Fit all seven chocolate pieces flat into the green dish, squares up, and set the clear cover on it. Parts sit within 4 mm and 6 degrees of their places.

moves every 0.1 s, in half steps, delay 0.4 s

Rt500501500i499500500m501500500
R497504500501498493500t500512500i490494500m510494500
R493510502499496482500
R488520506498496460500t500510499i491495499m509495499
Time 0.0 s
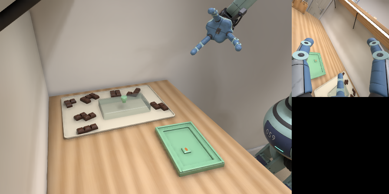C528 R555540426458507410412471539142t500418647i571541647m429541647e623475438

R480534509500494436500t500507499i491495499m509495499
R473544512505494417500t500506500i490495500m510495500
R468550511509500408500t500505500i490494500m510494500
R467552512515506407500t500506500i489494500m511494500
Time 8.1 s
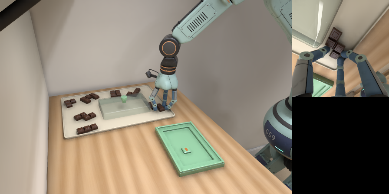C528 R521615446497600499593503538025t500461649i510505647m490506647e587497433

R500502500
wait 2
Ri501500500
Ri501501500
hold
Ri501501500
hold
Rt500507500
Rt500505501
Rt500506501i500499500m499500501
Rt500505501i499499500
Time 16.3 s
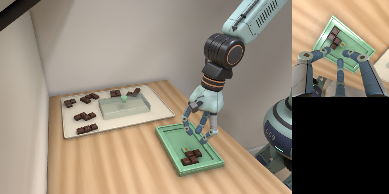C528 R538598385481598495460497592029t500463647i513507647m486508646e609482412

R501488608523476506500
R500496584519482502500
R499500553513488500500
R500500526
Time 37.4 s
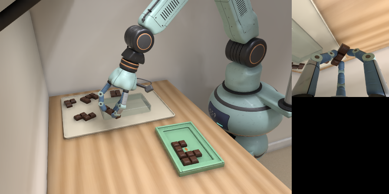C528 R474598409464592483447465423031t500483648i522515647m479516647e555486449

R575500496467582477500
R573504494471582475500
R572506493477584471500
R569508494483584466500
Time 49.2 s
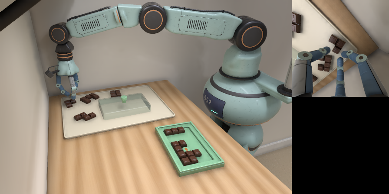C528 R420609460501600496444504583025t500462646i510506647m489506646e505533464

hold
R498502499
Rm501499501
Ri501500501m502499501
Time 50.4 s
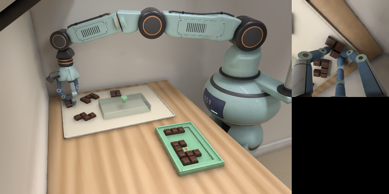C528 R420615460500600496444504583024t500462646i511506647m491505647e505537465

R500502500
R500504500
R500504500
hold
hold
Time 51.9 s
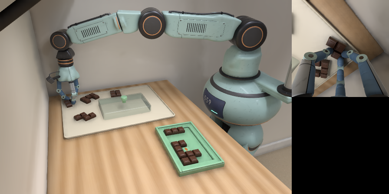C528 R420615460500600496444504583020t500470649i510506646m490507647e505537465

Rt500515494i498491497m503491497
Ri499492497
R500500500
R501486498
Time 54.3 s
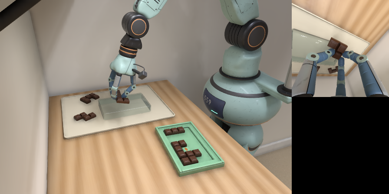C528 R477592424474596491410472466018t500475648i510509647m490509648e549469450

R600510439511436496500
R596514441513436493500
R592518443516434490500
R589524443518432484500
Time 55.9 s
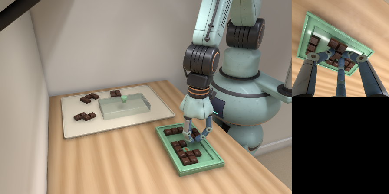C528 R537608387503600500528499404018t500475648i510509647m490509648e561472425

R497510500
R497510500
R498510499
R500510500
R500510500
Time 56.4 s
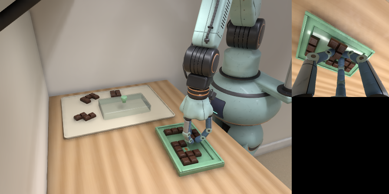C528 R537609387503600500527499404018t500475648i510509647m490509648e561473425

hold
hold
hold
Rt500494499i504502500m496502500
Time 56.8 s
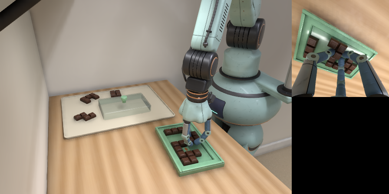C528 R537611387503600499527499404018t500475648i510509647m490509648e559474424

Rt500492501
Rt500491501i504502500
Rt500490501i504502500m496502500
Rt500492500i504501500m496501500
Rt500493499i504501499m496501499
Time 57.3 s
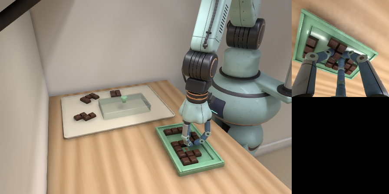C528 R537612387503600499527499404022t500472648i512509647m489509647e559475423

Rt500493499i505501499m496501499
Rt500492499i504501500m496501499
Rt500491499m496501500
Rt500491499
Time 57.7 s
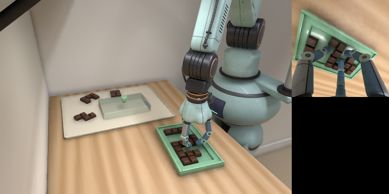C528 R537612387503600499527499404036t500461649i516511647m484511647e559475423

hold
hold
R499484502i501500500
R493464505499500502500
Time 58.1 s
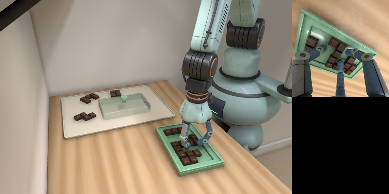C528 R537612387503600499527499404048t500451647i520512647m480512647e559475423

R470446525491494508500
R445438546486488517500
R422446566487484523500
R403460577490482525500
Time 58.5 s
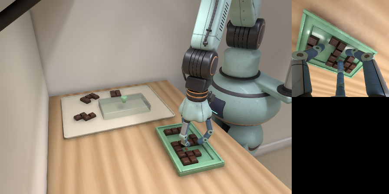C528 R537610387503600499527499404052t500446647i521512647m479512647e560474424

R394472582497482520500
R390480587502482517500
R388488587507482513500
R388492587511482509500
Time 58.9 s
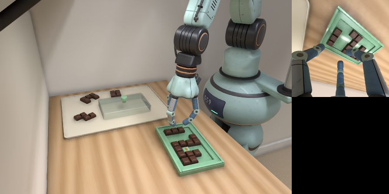C528 R523598398490599489537494407052t500446647i521512647m479512647e563465438

R388496587512482507500
R386500588512482507500
R389506585511482506500
R388510587510482503500
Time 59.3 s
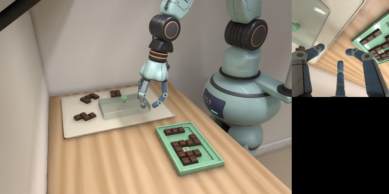C528 R499594417481598489550500414052t500446647i521512647m479512647e559464448

R385514587512482497500
R388518583510480490500
R397526574509480482500
R409534566509482476500
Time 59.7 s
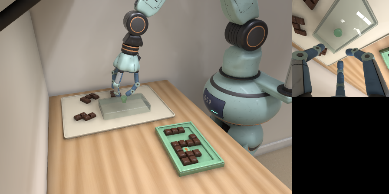C528 R475593436479598493562508422052t500446647i521512647m479512647e548469454

R432540551505484478500
R454544535502488484500
R475540519501494493500
R491532505
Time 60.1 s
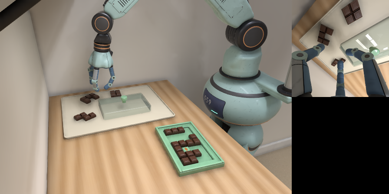C528 R452598454491600498574505433052t500446647i521512647m479512647e530482460

R497518500
hold
R500500500
hold
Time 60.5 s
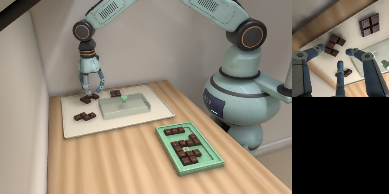C528 R443606461502600499579498439052t500446647i521512647m479512647e517499463

hold
R501508498
R501518498501500498500
R498528499
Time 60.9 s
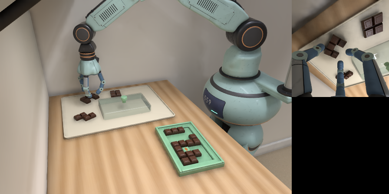C528 R443608461501600499579498438052t500446647i521512647m479512647e516501463

R498530499
R500524500
R500514500
hold
R500502500
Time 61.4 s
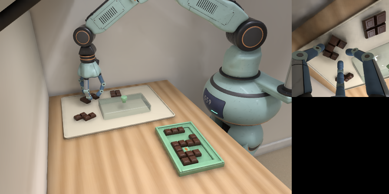C528 R443611461502600499579498438052t500446647i521512647m479512647e515503463

hold
hold
Rt500513500
hold
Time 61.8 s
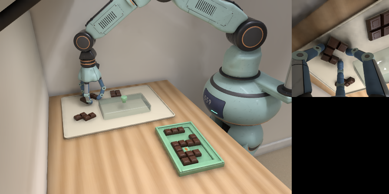C528 R443615461502600499579498438052t500446647i521512647m479512647e514505463

Rt500512500
Rt500513499
Rt500514497i500497499m500496499
Rt500515497i500495499m500494499
Rt500515497i499492498m501492499
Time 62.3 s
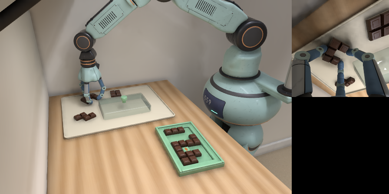C528 R443615461502600499579498438048t500454647i521514647m479514647e514505463

Rt500515496i498491498m502491498
Ri497490498m503490498
hold
hold
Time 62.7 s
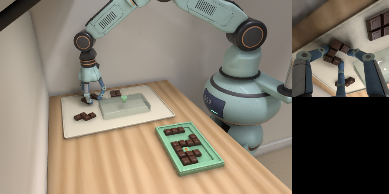C528 R443615461502600499579498438047t500458647i522516647m478516647e514505463

R501484498
R505464497500502503500
R522446482500514510500
R542436467498530516500
R561440452494542521500
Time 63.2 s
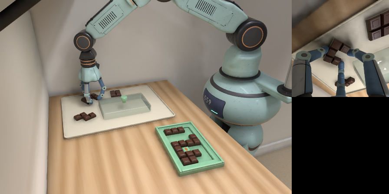C528 R443615461502600499579498438047t500458647i521515647m479515647e514505463

R576452440490552525500
R583466431487554520500
R588474427483552512500
R588482427482552503500
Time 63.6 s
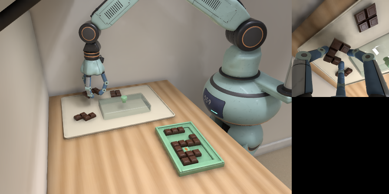C528 R448605457495600499571503430047t500458647i521515647m479515647e522492461

R590484426482552496500
R589488423482550494500
R589492423482550491500
R589496423483550489500
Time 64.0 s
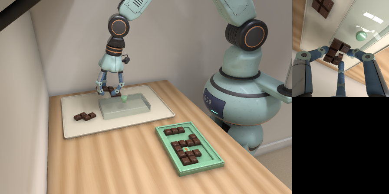C528 R465596442477597495538504407047t500458647i521515647m479515647e539474456

R589498423483550489500
R589500423482550488500
R589502423483550486500
R592504423484552485500
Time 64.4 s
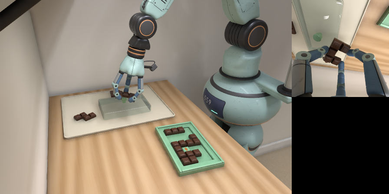C528 R485594425477597491499491400047t500458647i521515647m479515647e551467451

R589508423485554483500
R587512423491554480500
R585516425496554479500
R581522427502556478500
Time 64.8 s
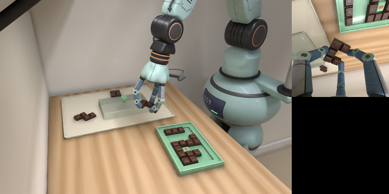C528 R505593407480597487461480410047t500458647i521515647m479515647e560464446

R578530431507558478500
R560540443511552483500
R544546458510540487500
R523542477505522494500
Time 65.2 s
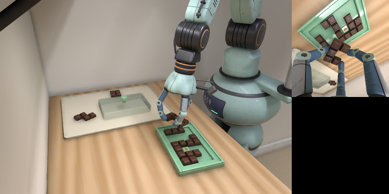C528 R524596391486598488426482435047t500458647i521515647m479515647e565464438

R508532493501508498500
R503516500
R500504500
hold
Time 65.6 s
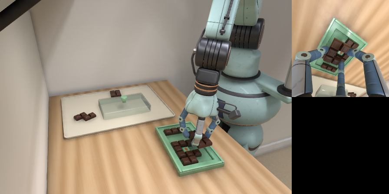C528 R538604379495600498406495468047t500458647i521515647m479515647e565471424

hold
hold
R500504500
R498508499499502502500
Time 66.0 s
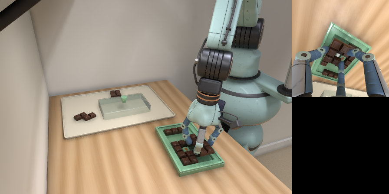C528 R539608378496600499404495471047t500458647i521515647m479515647e564474421

R498510499499502504500
R501508498
R501506498499500502500
R498506499
R499506502
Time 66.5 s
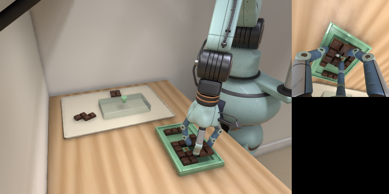C528 R538609378495600498404494472047t500458647i521515647m479515647e564474420

R500504500
hold
hold
Rt500500499i502501500m498501500
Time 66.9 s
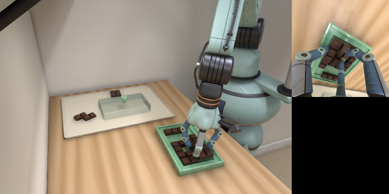C528 R538611377494600498404493472047t500458647i521515647m479515647e564475419

Rt500489500i503502500m497502500
Rt500487500i505503500m495502500
Rt500487500i504502500m497501500
Rt500496500i501500500m500499500
Rt500498500i498499500m502499500
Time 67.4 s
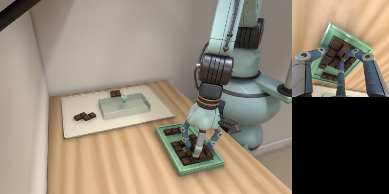C528 R538611377493600498404493472048t500457646i521516647m479516647e563475419

Rt500501500i497498500
Rt500502500
Rt500503500
Rt500503500
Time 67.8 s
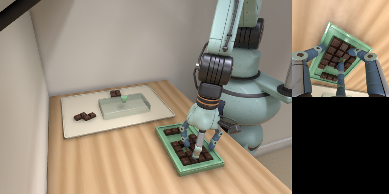C528 R538611377493600498404493472059t500449646i525518647m475517647e563475419

Rt500501500
Rt500499500
R500498500t500498500
R499484502
R494466508i501499500m500499500
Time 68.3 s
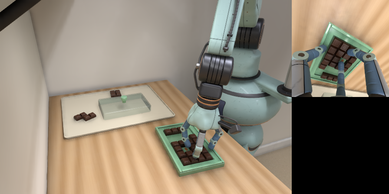C528 R539611377494600498404493472053t500453646i522516647m477516647e563475419

R474446530493500502500m499499500
R451438558488500506500i502499500m499498500
R433446585487500510500
R419460599488500511500i501499500
R412474604494502511500
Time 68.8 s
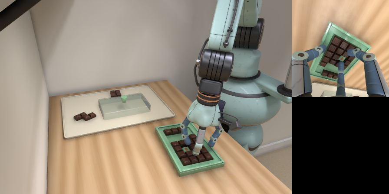C528 R538608378493600498404493472054t500451646i523516647m477516647e564473422

R412482604501502508500
R411488606505502507500
R410492607508502506500
R410496607508500506500
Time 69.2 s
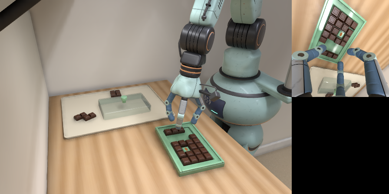C528 R524596395487598488405485473054t500451646i524515647m476514647e565464440

R409500609509502505500
R410504607509502505500
R409508609509502502500
R409512609508502499500
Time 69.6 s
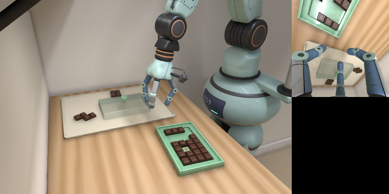C528 R508593415483598488405481474054t500451646i525514647m476514647e561462450

R408516606509502495500
R411524603507500488500
R416532596505500481500
R429544579503500480500
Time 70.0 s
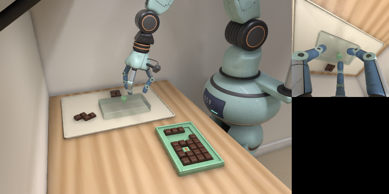C528 R486593442480598494406480473054t500451646i525514647m476514647e552465457

R450552557504500482500
R474546530
R491534511501500498500
R500516500
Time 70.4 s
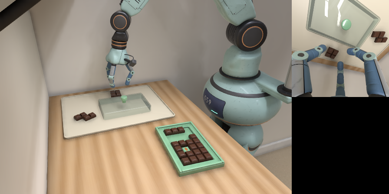C528 R467598465490599498404490473054t500451646i525514647m476514647e536476465

hold
hold
hold
R500502500t500491500i496498501m503498501
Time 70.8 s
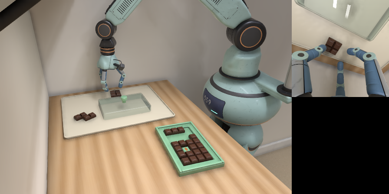C528 R460607473499600499404498473054t500451646i525514647m476514647e525487469

hold
R500500500t500492500m503498501
Rt500496500i496498501m504498501
hold
Ri496497500m505497500
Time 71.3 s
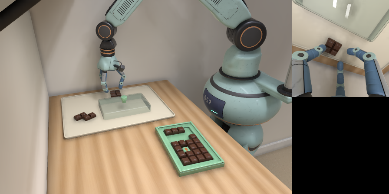C528 R460608473498600499404498473055t500449646i524514647m476514647e525487469

Ri495497499m506497499
Ri494497499m506496499
Ri494497498m506496498
Ri495497498
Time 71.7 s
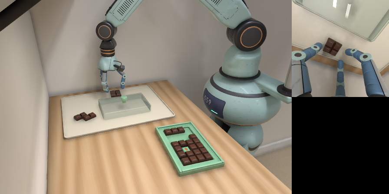C528 R460608473498600499404498473054t500441646i519512649m480512649e525487469

Ri497498499m503498499
hold
R500502500
R501510498500502500500
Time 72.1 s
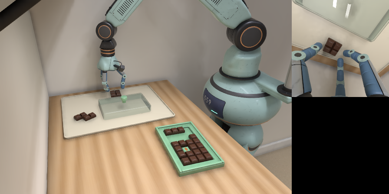C528 R460608473498600499404498473044t500440646i513508648m487508648e525487469

R502518497
R502526497
R501528498
R500524500
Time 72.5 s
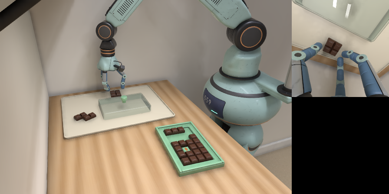C528 R460608473498600499404498473040t500440646i510506647m490506647e525487469

R500516500
hold
R500502500
hold
